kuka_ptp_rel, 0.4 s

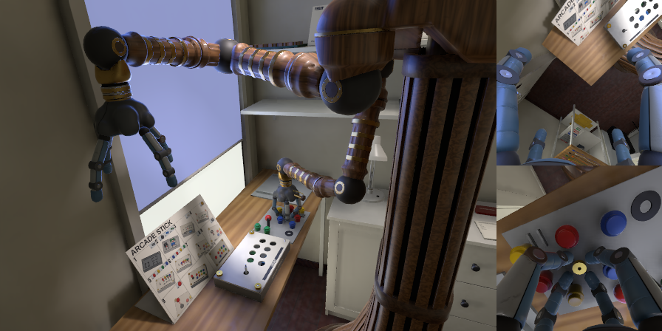R joints -92 27 126 105 -22 -88 -61, 450 -293 876, 0 -1 -100, 91 41 -1, 35, tips 0 -27 179, 27 0 179, 0 27 179, -28 0 179. L joints -27 98 80 118 -102 -95 -2, 526 487 1450, 0 0 -100, 0 -100 0, 195, tips 0 110 179, 110 0 179, 0 -110 179, -110 0 179. Torso joints 643. Base. Camera -27 914 1722, 45 -80 -39, -88 -47 -7

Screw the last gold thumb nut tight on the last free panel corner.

R: GRIP(22.1)
R: SET_thumb({thumb_x 0.0, thumb_y 8.5, thumb_z 0.2})
R: SET_index({index_x -6.6, index_y 0.2, index_z 0.3})
R: SET_middle({middle_x 0.0, middle_y -6.7, middle_z 0.1})
R: SET_ring({ring_x 6.4, ring_y 0.0, ring_z 0.1})
